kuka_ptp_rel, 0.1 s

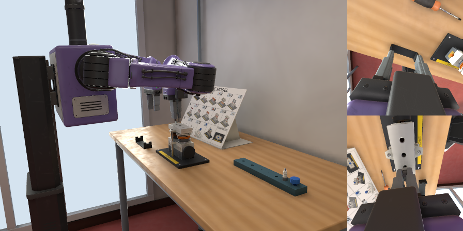R joints 83 19 97 102 -57 -117 -152, 426 13 179, 0 0 -100, -100 -7 0, 10. L joints 127 64 49 123 -54 -91 88, 422 259 181, 0 0 -100, 16 -99 0, 50. Torso joints 795. Base. Camera -106 -1069 416, 43 88 -19, 90 -44 -4

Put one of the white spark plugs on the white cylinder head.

R: PTP_REL {A1 -0.07, A2 -0.23, A3 -0.23, A4 -0.54, A5 0.29, A6 -0.13, A7 -0.23}
R: GRIP(0.0)
